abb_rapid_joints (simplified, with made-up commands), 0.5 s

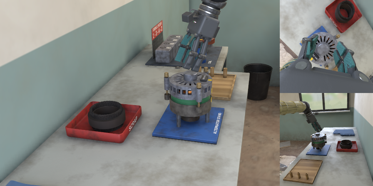R joints 123 43 74 111 94 74 51, 753 -122 980, 41 8 -91, 25 -97 3, 60. Torso joints 430. Camera 893 836 1318, 1 -91 -41, -100 2 -6
MoveAbsJ [122.9,43.5,73.6,110.5,94.1,74.0,51.5], v10, fine, tool0;
g_MoveTo 59.6;
Set_torso [430.4];

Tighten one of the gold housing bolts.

MoveAbsJ [120.3,41.6,75.6,104.0,99.4,79.3,-2.3], v60, fine, tool0;
g_MoveTo 27.7;
